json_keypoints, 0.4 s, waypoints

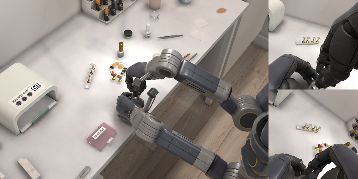R 562 50 69, 0 0 -100, 98 -19 0, 11, tips 15 33 124, 25 57 125, 7 59 125, -10 42 57, -22 42 51. L 562 54 22, 21 -78 -59, -97 -26 0, 24, tips 16 -26 124, 24 -65 125, 7 -66 125, -10 -43 56, -22 -42 51. Camera 95 770 1052, 36 -55 -75, -81 -59 4
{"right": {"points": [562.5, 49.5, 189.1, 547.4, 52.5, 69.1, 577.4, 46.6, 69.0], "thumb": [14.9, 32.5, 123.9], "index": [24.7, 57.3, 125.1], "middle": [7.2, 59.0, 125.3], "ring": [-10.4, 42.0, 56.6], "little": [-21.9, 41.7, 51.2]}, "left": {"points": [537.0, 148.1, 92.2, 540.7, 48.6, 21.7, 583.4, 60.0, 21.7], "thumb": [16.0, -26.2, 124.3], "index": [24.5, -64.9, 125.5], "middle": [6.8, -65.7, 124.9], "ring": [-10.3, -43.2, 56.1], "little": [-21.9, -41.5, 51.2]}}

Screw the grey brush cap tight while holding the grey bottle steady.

{"right": {"points": [562.7, 49.6, 188.2, 555.1, 57.4, 68.3, 568.8, 42.8, 68.2], "thumb": [18.9, 56.5, 114.9], "index": [21.8, 46.0, 120.5], "middle": [5.9, 46.6, 119.6], "ring": [-10.3, 42.9, 55.7], "little": [-21.2, 41.0, 51.4]}, "left": {"points": [537.4, 148.5, 91.1, 548.2, 50.9, 20.6, 576.7, 58.5, 20.5], "thumb": [17.2, -52.5, 115.6], "index": [22.4, -52.5, 121.3], "middle": [5.8, -54.2, 120.7], "ring": [-10.7, -42.7, 55.5], "little": [-21.5, -41.5, 51.2]}}
